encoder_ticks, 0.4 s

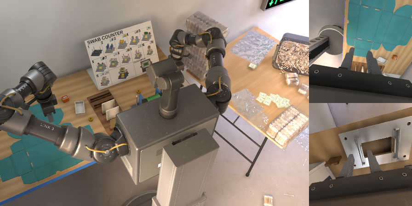R joints 93 38 -125 72 -59 12 36, 587 -410 55, 0 0 -100, -100 -1 0, 34. L joints 138 53 -126 127 -78 24 66, 410 370 312, 0 0 -100, 100 -3 0, 32. Torso joints 745. Base. Camera -602 486 1557, 54 -35 -77, -49 -87 5
3108,2477,626,2866,1377,2186,2459,34,3622,2651,613,3491,1165,2327,2794,32,745,0,0,2048

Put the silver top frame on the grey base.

3076,2468,627,2842,1398,2179,2452,34,3623,2652,613,3491,1165,2326,2794,32,745,0,0,2048
